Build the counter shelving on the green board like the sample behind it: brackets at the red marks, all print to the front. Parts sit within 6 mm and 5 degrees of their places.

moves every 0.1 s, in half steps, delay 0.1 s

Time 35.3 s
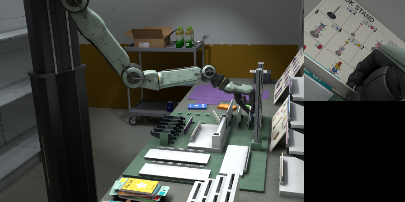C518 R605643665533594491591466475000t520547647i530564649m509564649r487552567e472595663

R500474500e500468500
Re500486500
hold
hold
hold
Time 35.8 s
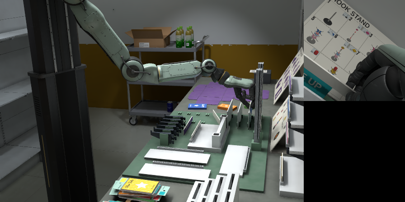C518 R605639665533594491591466475000t520547647i530564649m509564649r487552567e472591663

R477498489
R453496478503500501500
R432498461503502503500
R422500444503502503500
R424506430503502503500t500511497i499495499
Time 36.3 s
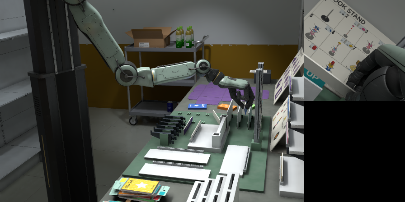C518 R593639659531595492591468474000t520547647i530564649m509564649r487552567e459598659

R436510420502502506500
R452516413502502506500
R467520406504502505500
R480522401504500505500
R492522399502502506500
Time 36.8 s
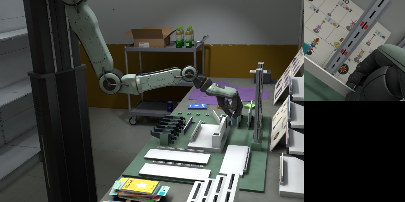C518 R579643635527596495592472472000t519547648i530565650m509564649r487552567e449602652

R502524398502502506500
R507526401501502504500
R509524400501502504500
R507524401501502504500
R507522407501502504500
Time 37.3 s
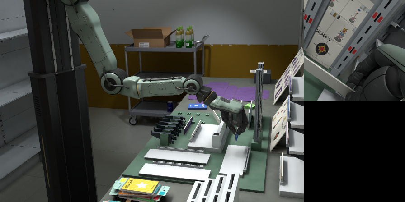C518 R579650607523597497593477470000t519547648i530565650m509564649r487552567e457598642

R508522415
R507518426501502502500
R505516437
R504512448501500502500
R502512461
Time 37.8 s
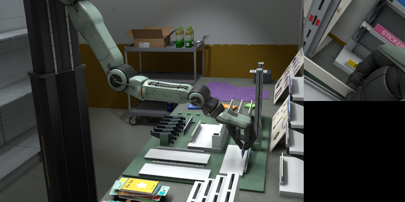C518 R581655586520598498593480469000t519547648i530565650m509564649r487552567e465591631

R501514477
R499514492t500512496i499494498m499494498
hold
hold
hold
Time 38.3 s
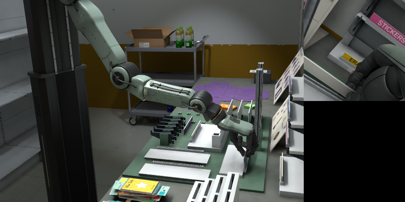C518 R581658582520598498593481469000t519547648i530564650m508564650r487552567e467590629

hold
R502504499501500502500
R504506499502498506500
R504504501503496508500
R502506499503496509500
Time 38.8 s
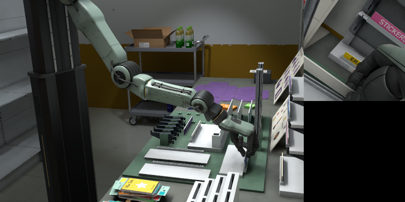C518 R581659582516599500594485471000t519547648i530564650m508564650r487552567e469588628

R502508499504496507500
R502508499504498505500
R500510500
R502510499499500503500
R501512502
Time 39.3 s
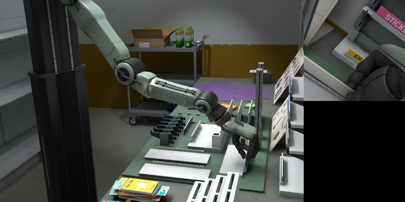C518 R582662582512599502595489472000t519547648i530564650m508564650r487552567e473585625

R501510502496500501500
R499506503494502502500
R499504503
R501502502497502499500
hold
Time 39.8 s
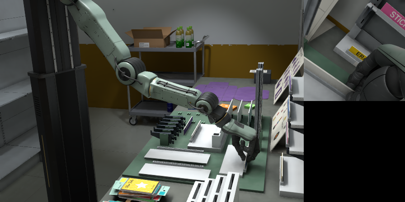C518 R582664582511599499595489471000t519546648i530564650m508564650r487552567e473585627

hold
Rt500509497i499496498m500495498
Rt500503499i500499499m500498499
Rt500499500i500501500m500501500
hold
Rt500499500i500501500m500501500
Ri500501500m500501500
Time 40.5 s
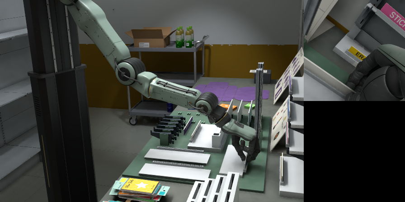C518 R582664582511599498595489471002t519544648i531565650m508565650r487552567e473585627

Rt500497500i500503500m500503500
Rt500494500i500506500m500507500r500498504
Rt500495500i500506500r500497507
R500500500t500498500r500497508
Rr500499507
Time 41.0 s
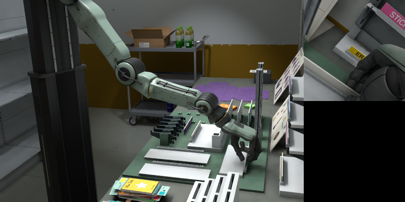C518 R582664582511599498595489471014t519539648i531572650m509572650r487549574e473585627

R500494500r500500505
R500484500r500500504
R498476501
R498472501
R499468503501500502500
